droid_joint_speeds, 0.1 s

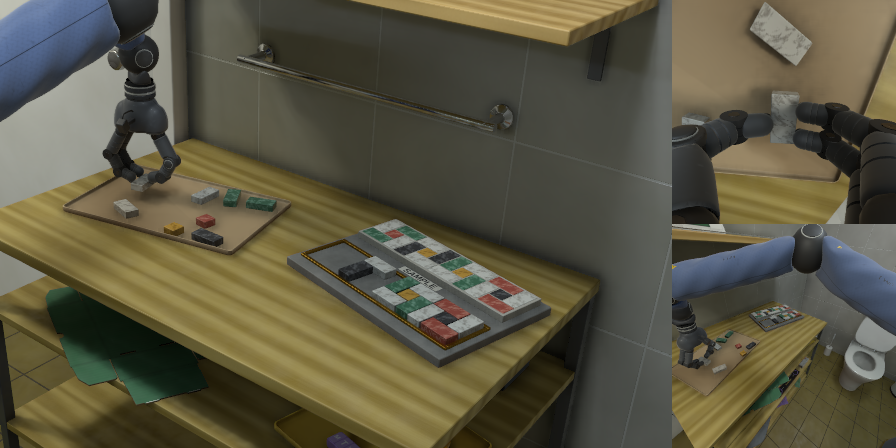R joints 111 3 -119 72 -70 28 49, 885 95 42, -1 0 -100, -35 94 1, 20, tips 0 -22 159, 15 20 160, -15 20 160. Torso joints 540. Base. Camera -149 -1284 793, 69 57 -44, 66 -75 5

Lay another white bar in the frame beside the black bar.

[0.09, 0.19, -0.04, 0.16, 0.01, 0.02, -0.34, 0.97, 0.000, 0.000, 0.000, 0.000, 0.000, 0.000, 0.000, 0.000, 0.000, 0.000, 0.000, 0.000, 0.00]
